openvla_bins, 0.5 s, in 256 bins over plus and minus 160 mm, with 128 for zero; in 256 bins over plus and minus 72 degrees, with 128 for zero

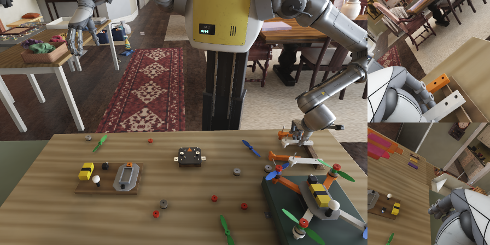R -386 -306 907, 3 80 60, -37 56 -74, 104, tips 9 -10 133, 25 112 135, 7 113 135, -11 113 131. L 513 84 996, 2 80 59, -8 59 -80, 15, tips 16 -36 134, 25 -66 135, 7 -66 135, -11 -47 60. Base. Camera 1532, -3 -80 -59

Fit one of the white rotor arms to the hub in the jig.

128 128 128 128 128 128 255 128 128 128 128 128 128 128 128 128 128 128 128 117 75 86 128 126 126 0 128 128 128 128 128 128 128 128 128 128 128 128 128 128 128
